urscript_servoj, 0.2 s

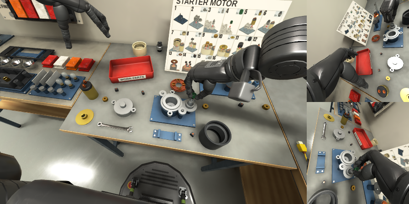R joints 110 49 -87 129 87 -61 27, 390 -66 947, 0 0 -100, 54 84 0, 7, tips 15 35 124, 24 54 126, 6 58 125, -10 43 57, -22 41 52. L joints 95 63 -48 103 103 -91 -6, 462 279 1064, 0 0 -100, -65 76 0, 96, tips 15 12 123, 21 -106 124, 4 -106 125, -13 -107 122, -28 -104 102. Torso joints 195. Base. Camera 140 15 1264, 53 12 -84, 17 -98 -3
servoj([1.9233, 0.8561, -1.5181, 2.2522, 1.5257, -1.0573, 0.4779]) # right
rq_move(237) # right
set_thumb([0.015, 0.035, 0.124]) # right
set_index([0.024, 0.054, 0.126]) # right
set_middle([0.006, 0.058, 0.125]) # right
set_ring([-0.010, 0.043, 0.057]) # right
set_little([-0.022, 0.041, 0.052]) # right
servoj([1.6547, 1.1019, -0.8367, 1.7900, 1.7898, -1.5946, -0.1088]) # left
rq_move(0) # left
set_thumb([0.015, 0.012, 0.123]) # left
set_index([0.021, -0.106, 0.124]) # left
set_middle([0.004, -0.106, 0.125]) # left
set_ring([-0.013, -0.107, 0.122]) # left
set_little([-0.028, -0.104, 0.102]) # left
set_torso([0.195])
set_base([0.000, 0.000, 0.0000])

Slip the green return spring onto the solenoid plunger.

servoj([1.9122, 0.8567, -1.5251, 2.2647, 1.4964, -1.0485, 0.4916]) # right
rq_move(255) # right
set_thumb([0.016, 0.042, 0.123]) # right
set_index([0.023, 0.050, 0.124]) # right
set_middle([0.006, 0.054, 0.124]) # right
set_little([-0.021, 0.041, 0.053]) # right
set_base([0.000, 0.000, 0.0001])
